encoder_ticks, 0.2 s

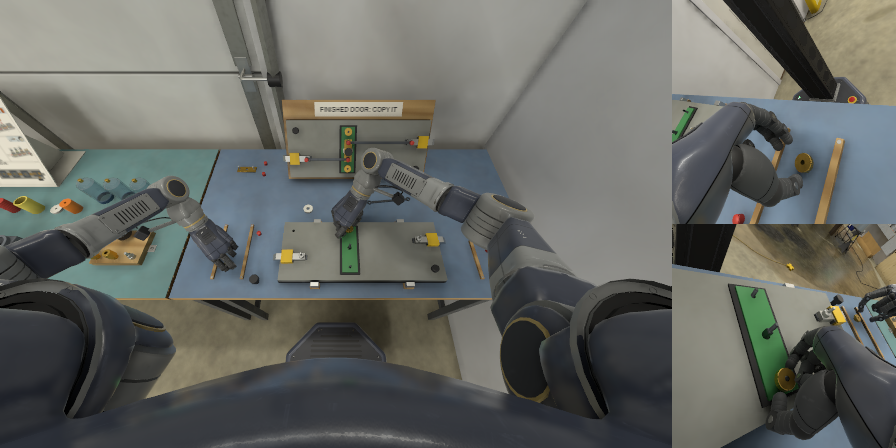R joints 17 59 -85 54 98 -83 -104, 450 -40 42, 0 0 -100, -72 70 0, 18, tips 17 24 107, 17 70 108, 6 44 74, -10 41 66, -22 39 59. L joints 67 72 -112 73 108 -86 -131, 347 335 45, 0 0 -100, 71 70 0, 37, tips 15 -21 124, 24 -73 125, 7 -73 125, -10 -40 66, -21 -39 60. Torso joints 697. Base. Head 0 60. Camera 101 1 691, 50 0 -87, 0 -100 0
2246,2722,1086,2663,3169,1101,865,18,17,24,107,17,70,108,6,44,74,-10,41,66,-22,39,59,2813,2866,768,2884,3276,1064,563,37,15,-21,124,24,-73,125,7,-73,125,-10,-40,66,-21,-39,60,697,0,0,2048,2049,2732

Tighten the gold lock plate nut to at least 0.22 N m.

2107,2768,1073,2524,3168,963,598,18,17,23,107,17,70,108,6,44,74,-10,41,65,-21,39,59,2814,2866,768,2885,3276,1064,563,37,15,-21,124,24,-73,125,7,-73,126,-10,-40,66,-21,-39,59,697,0,0,2048,2049,2730
